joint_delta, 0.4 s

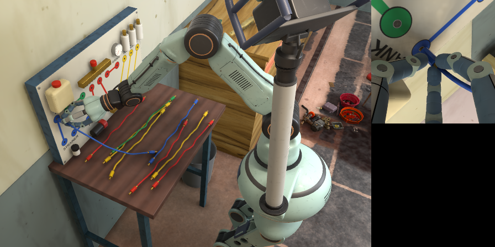R joints -15 33 102 -38 -35 -90, 658 278 1065, 74 58 -35, -68 65 -35, 8, tips 0 -16 147, 11 5 146, -6 5 147. Torso joints 289. Base. Camera -132 911 1948, 32 -64 -70, -89 -45 1

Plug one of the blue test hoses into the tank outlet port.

R504514472485510518492t500500500i490495496m508495496 B500500500
